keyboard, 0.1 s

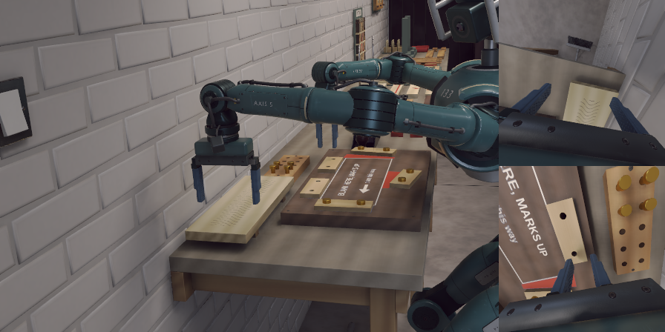R 201 434 1768, 0 100 0, -95 0 31, 32. L -70 396 1211, 1 100 1, -95 0 30, 110. Base. Camera 523, -2 27 96, 100 6 0

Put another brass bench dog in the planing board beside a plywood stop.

R> a27 s7
